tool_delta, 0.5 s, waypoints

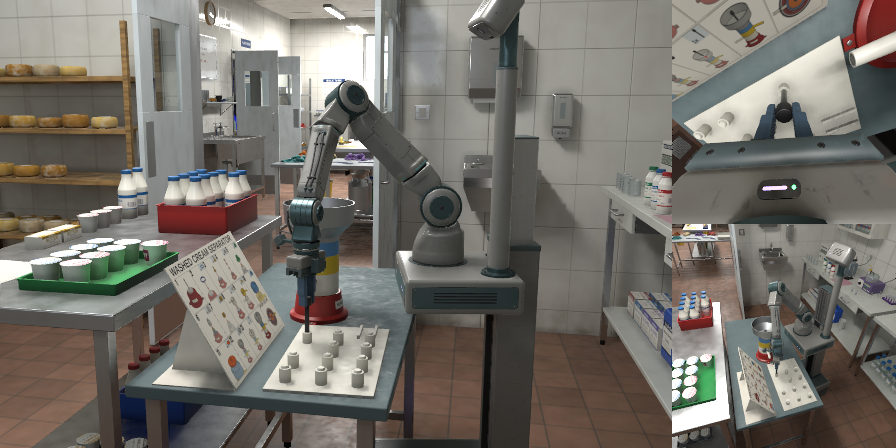R -74 488 1601, 0 100 0, 53 0 85, 23. Base. Camera 609, 0 18 98, 100 0 0

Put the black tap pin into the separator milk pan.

R500500459500501501490
